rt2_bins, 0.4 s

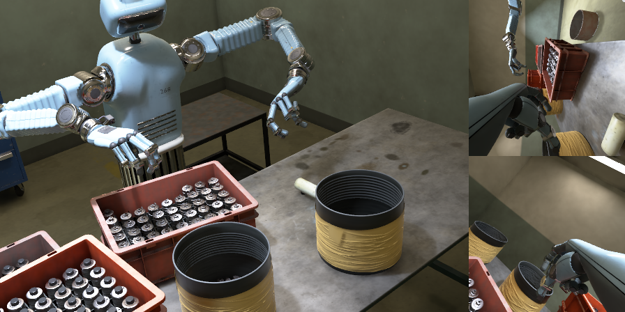R 548 -280 1105, 40 12 -91, 88 24 42, 38, tips 16 62 127, 26 117 128, 6 117 127, -9 63 72, -21 61 63. L 534 227 1022, 73 0 -68, 0 100 0, 65, tips 16 -48 128, 25 -130 127, 7 -129 127, -9 -63 72, -21 -61 62. Camera 1718 -819 1793, -72 50 -47, 61 79 -10

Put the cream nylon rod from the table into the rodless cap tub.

0 128 128 128 128 128 128 164 128 128 128 128 128 128 128 128 128 128 128 128 128 128 128 128 128 99 128 130 128 101 128 128 128 128 128 128 128 128 128 128 128 128 128 128 128
